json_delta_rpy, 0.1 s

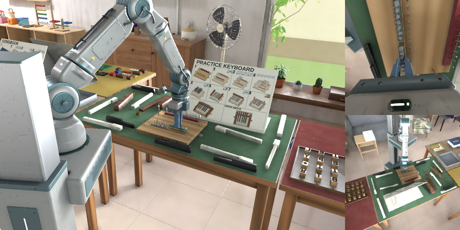R 418 -359 836, -1 0 -100, 91 -42 -1, 11. Base. Camera -738 -412 1431, 90 6 -43, 8 -100 2

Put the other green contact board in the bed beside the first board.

{"arm": {"grip": 0.00}}
